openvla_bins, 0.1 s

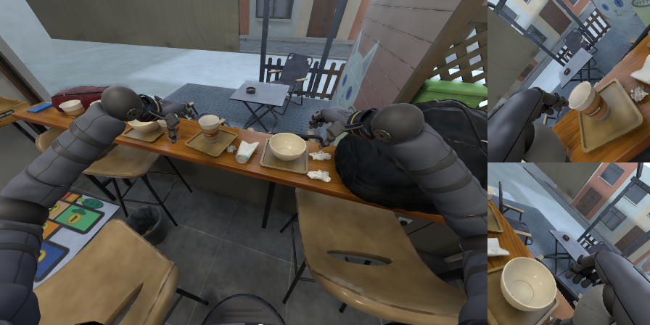R 238 -88 523, -8 40 91, -19 -91 38, 60, tips 15 10 125, 21 84 125, 4 84 125, -12 85 122, -27 86 109. L -213 -123 569, -2 44 90, -38 83 -41, 96, tips 15 12 123, 21 -105 125, 4 -106 125, -13 -107 122, -28 -103 103. Base. Head 0 45. Camera 1493, 0 -71 -71

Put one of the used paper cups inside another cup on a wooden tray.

128 128 128 128 128 128 159 128 128 128 128 128 128 128 128 128 128 128 128 128 128 128 133 120 139 126 129 140 255 128 128 128 128 128 128 128 128 128 128 128 128 128 128 128 128 128 128 128 128
